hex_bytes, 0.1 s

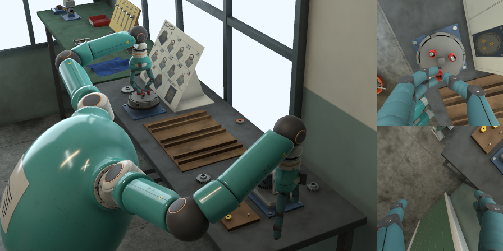R 203 845 1061, 0 100 1, 37 -1 93, 126, tips 0 -75 146, 12 74 147, -12 74 147. L -228 957 2054, -2 100 1, 100 1 6, 6, tips 0 12 145, 12 -11 147, -12 -11 147. Base. Camera 1070, -2 49 87, 100 4 0

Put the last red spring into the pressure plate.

800800800800800800000800800800800800800800800800804803848800800800FFF800800800800800800800800800800800800
